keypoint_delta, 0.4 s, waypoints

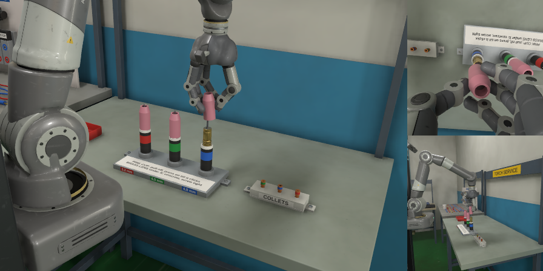R 34 350 981, 0 100 0, -90 0 43, 17, tips 0 -17 174, 30 17 179, 0 23 179, -30 -8 170. Camera 570, 1 41 91, 100 -3 0

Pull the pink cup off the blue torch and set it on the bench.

R500487501485499505512499492t500527486i500474489m500475490r500499500
